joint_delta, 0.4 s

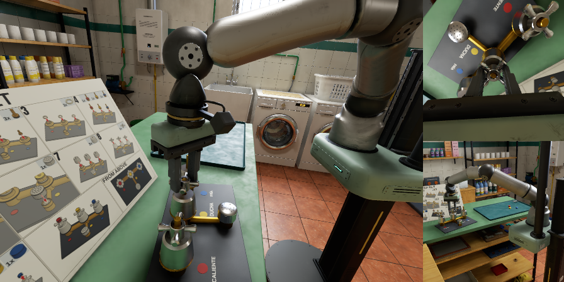R joints -52 58 -44 67 39 70 54, 606 329 984, 0 0 -100, 70 71 0, 31. Torso joints 573. Base. Camera 578 654 1210, -5 -92 -39, -100 2 8

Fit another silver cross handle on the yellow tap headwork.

R501506505504502490498469 B500500500
